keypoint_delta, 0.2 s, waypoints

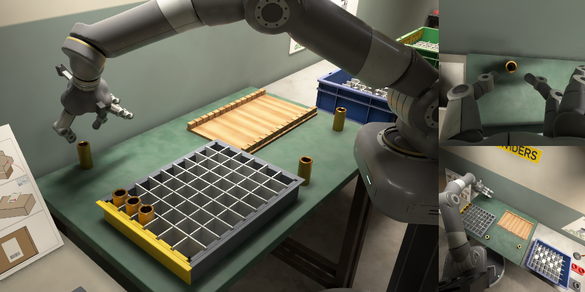R -339 519 956, -26 90 36, 67 -11 74, 52, tips 0 -38 175, 30 123 159, 0 37 178, -30 122 159. Base. Camera 1501, 1 51 86, 100 -2 0

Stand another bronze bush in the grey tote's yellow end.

R487506519501500501494502495t500500500i500503497m500500499r500504496 B500500500
